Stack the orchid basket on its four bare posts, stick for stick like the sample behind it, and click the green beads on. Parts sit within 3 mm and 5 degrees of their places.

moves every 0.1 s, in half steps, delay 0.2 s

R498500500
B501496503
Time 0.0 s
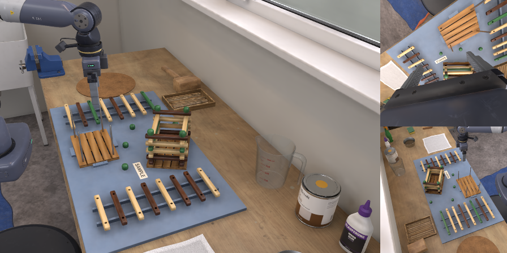C531 R435628500499600500480500598110e350556511

B504485511
B508470521
R499502494 B512457530
B514449536
B515446539
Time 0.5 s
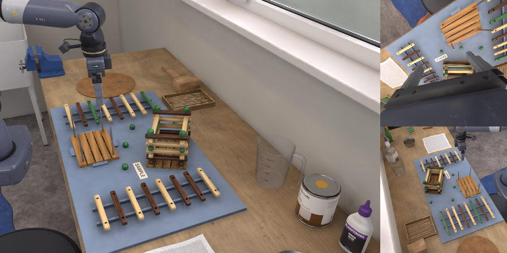C531 R442628496499600500473500596110e355556502

B516445539
B514449536
B512458530
B508472521
B504486510
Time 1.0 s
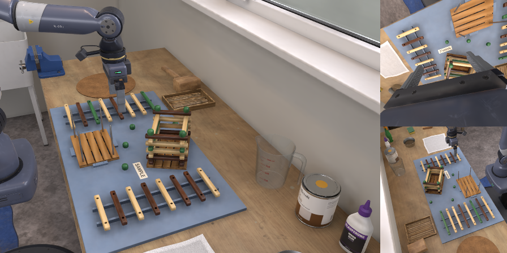C531 R456628488499600500460500592110e370556482

hold
hold
hold
hold
hold
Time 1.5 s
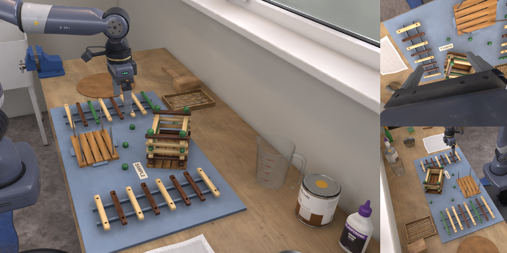C531 R457628488499600500460500591110e372556480

E492507
E479520
E470528
E475524
hold
hold
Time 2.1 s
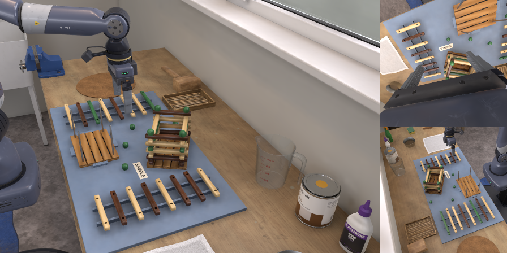C531 R457628488499600500460500591110e372556480

hold
hold
hold
hold
R490500510500496498488
R481500522500490498477
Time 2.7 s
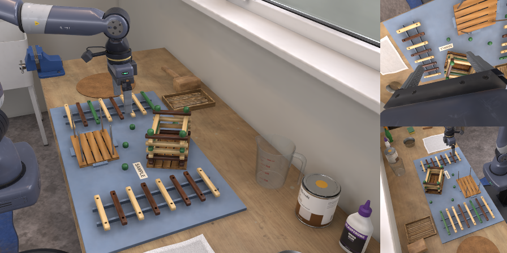C531 R457628488499600500460500591110e372556480

R466502542500482498500
R457504556500474500480
R449504567500466500500
R445506572502464500485
R443510576502464500500
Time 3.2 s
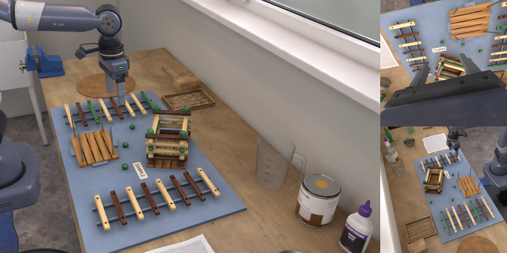C531 R448628500500600499442501582075e365555481

R445512574500464500485
R445514572500464500500
R445516572502464500485
R445520572502464500500
R445524572500464500500
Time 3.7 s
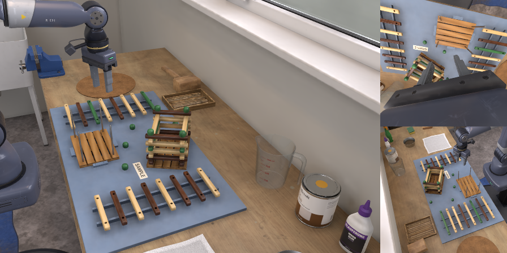C531 R432632523500600500416500555039e359554481

R445526572500464500500
R448530570502464502500
R450534569502464502500
R448538569502464500500
R449542567502464500500
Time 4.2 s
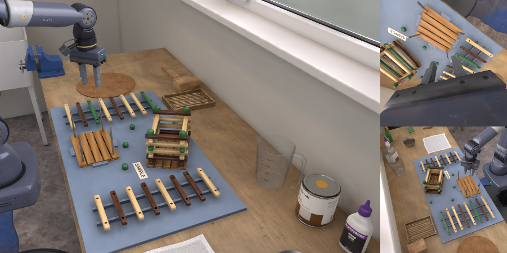C531 R419640543500600500403500523039e360554484

R451546563502464500500
R456552562500464500500
R456556560500464500500
R460564553502466500500
R466568544502466500500
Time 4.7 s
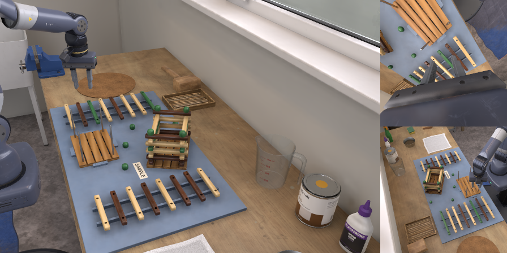C531 R406654561500600499401500489039e364556494

R472570535502466500500
R478568526502470500500
R486562515500476500500
R492550508500484500500
R495534503502490500500
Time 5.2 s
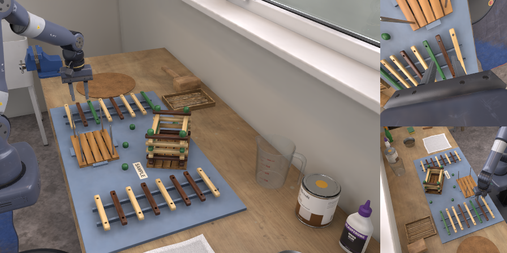C531 R401672568500600499407500462039e369560507

R498520500
R498510498
hold
hold
hold
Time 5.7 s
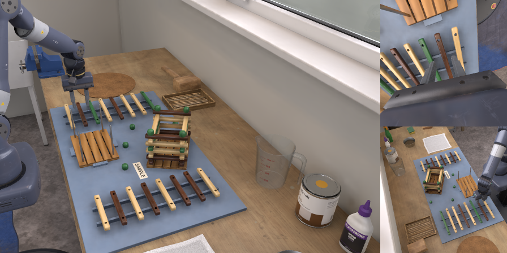C531 R400676569500600500408500460039e370561511

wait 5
R497500497
hold
hold
R498502498
hold
R498502498
R498512498
R500524500
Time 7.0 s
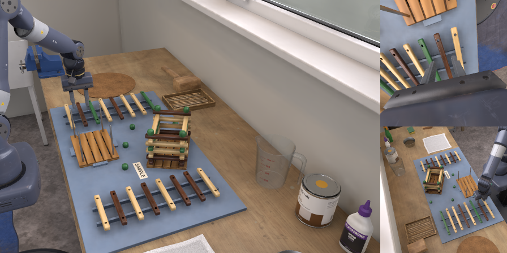C531 R400677569500600500408500460039e370561511

R500540502
R500552502
R498550500
R498540498500498498487
R498528498
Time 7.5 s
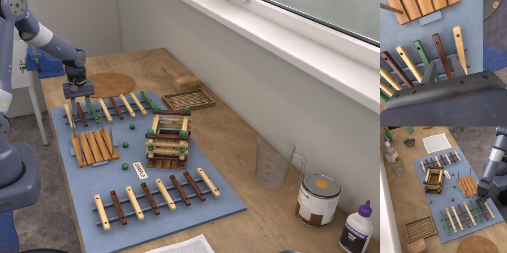C531 R400687569499600500408499460039e373565517

R498516498500500500500
R498508498
hold
hold
R498500498500500500473
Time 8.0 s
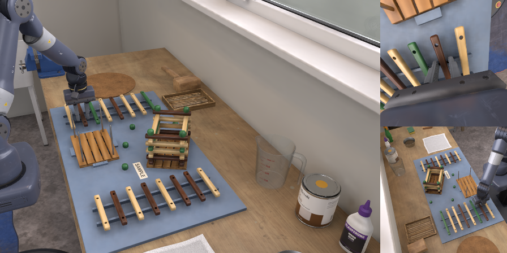C531 R400691569500600500409500459026e374567520

hold
hold
hold
hold
hold
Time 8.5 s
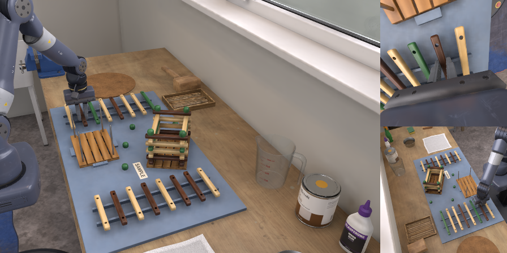C531 R400691569500600500409500459015e374567520

R498486498
R498468498
R500442490
R504420480
R509414461
R515416442
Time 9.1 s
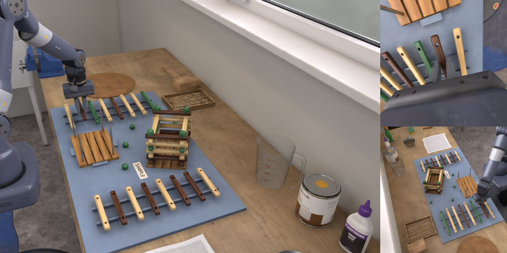C531 R401677566500600500409500459015e371562512

R519426422
R521440412
R525454405
R526462399
R526474397
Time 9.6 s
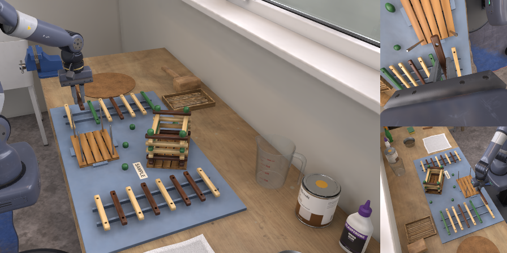C531 R406661547500600501409500459015e362555489

R526482397
R528492402
R526498409
R521502423
R515506440
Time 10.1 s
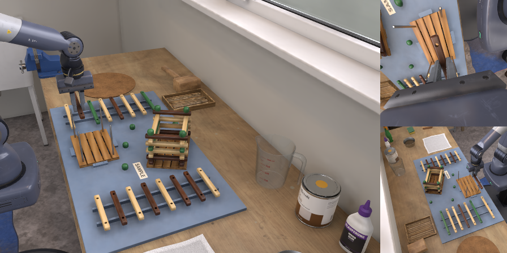C531 R414656519499600501409500459015e353554477

R509508459
R506508475
hold
R499502496
hold
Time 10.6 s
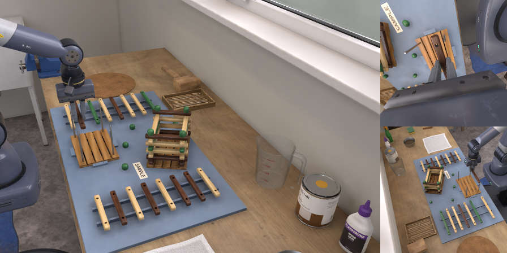C531 R416657511499600500409499459015e351554476

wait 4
R489502495
R481504494
R479506495
R484508497
R490512498
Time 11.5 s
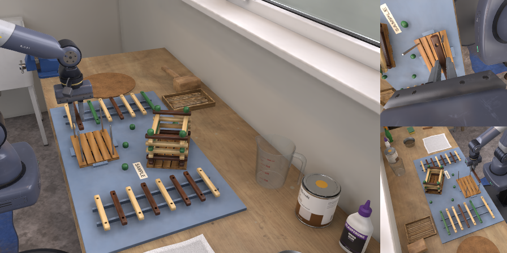C531 R414658511500600500409500459015e348554475

R495514497
R498516498
R498520500
R498532500
R498546498
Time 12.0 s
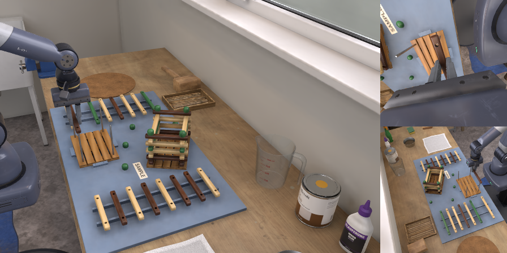C531 R412662510499600500409499459015e350554476

R498564498
R498578500
R498580500
R498574500
R498558498
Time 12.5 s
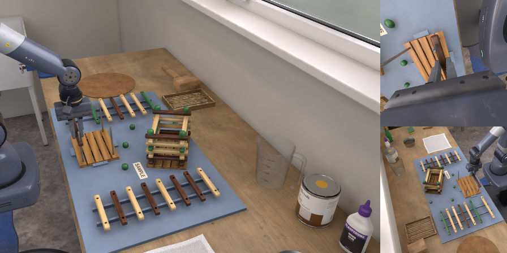C531 R412680510499600500409499459015e364555484

R498546498
R498530498
R498520500
hold
hold
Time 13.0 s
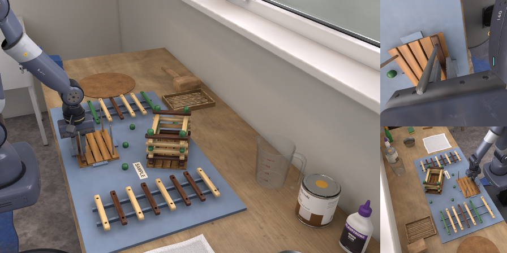C531 R412691510499600500409499459015e375557490

hold
R498502498500500500512
hold
hold
hold
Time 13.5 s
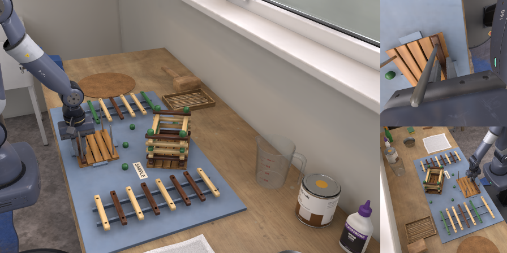C531 R412691510499600500409500459027e376557490

hold
hold
R498488500500500498507
R498470500500500498513
R498444500
R500422502
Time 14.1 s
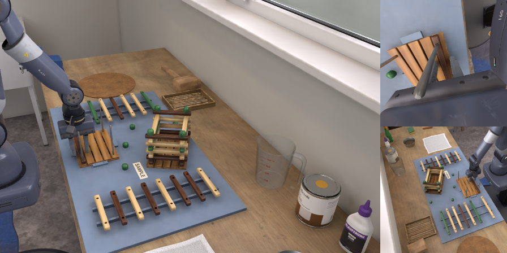C531 R412688510500600500409500459040e372556488

R504410517
R508410537
R514424558
R519434574
R521450584
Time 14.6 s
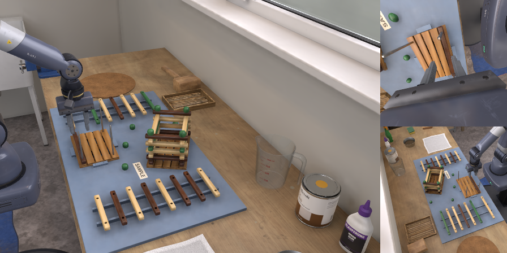C531 R415664520501600500409500459040e357554480

R523458593
R524470597
R526480598
R526488598
R525494600
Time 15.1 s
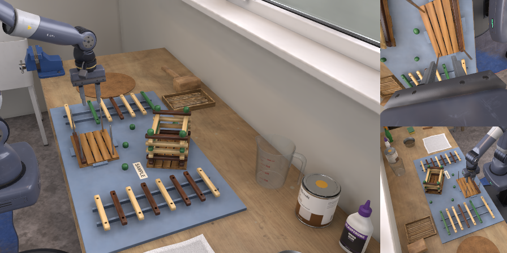C531 R422655543500600499409500459040e366555490

R525506600502500500500
R526518596
R525532593
R522544587
R518556569
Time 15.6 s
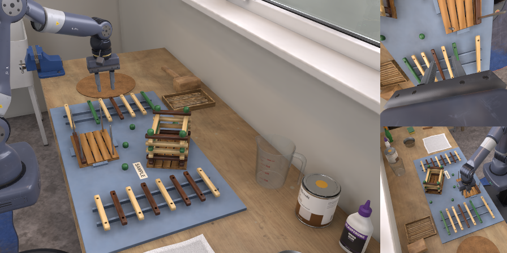C531 R429658570500600499409500459040e379563510

R513564552
R509560533
R505550515
R501534504
R498524500
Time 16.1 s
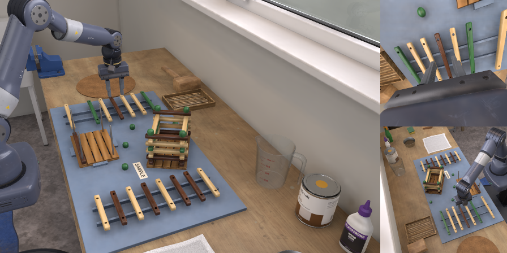C531 R433674584500600500409500459040e387573523

hold
hold
R499500496
hold
R498500498
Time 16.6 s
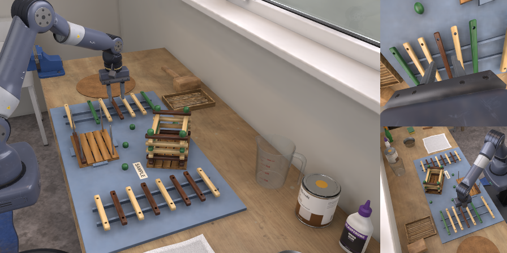C531 R433676584500600500409500459040e387574524

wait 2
R498512498
R500526498
R500542498
R500552498
R500550498
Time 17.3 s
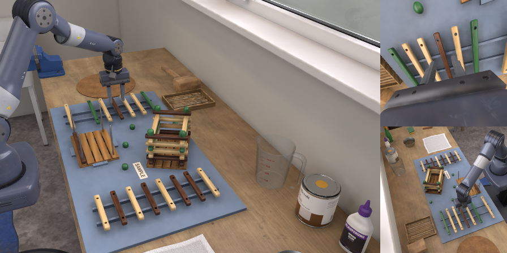C531 R433680584500600500409500459040e389576526

R498540498500500500487
R498528498
R498518498
hold
hold
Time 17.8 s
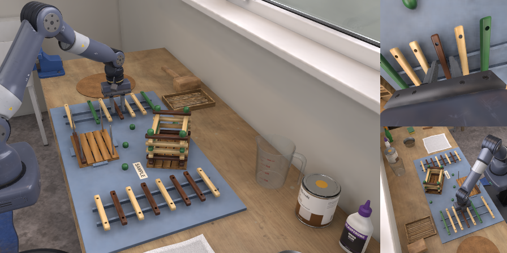C531 R433691584500600500409500459027e391579529

R498500498500500500473
R498500498
hold
hold
hold
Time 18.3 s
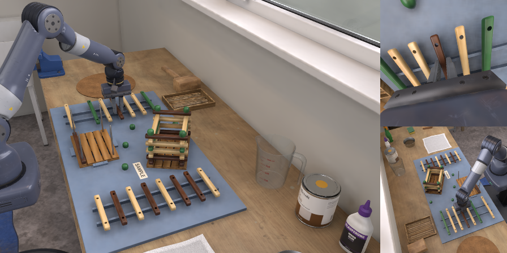C531 R433691584500600500409500459015e391580530

hold
R498486498
R499468496
R498440489
R501420478
R504412456
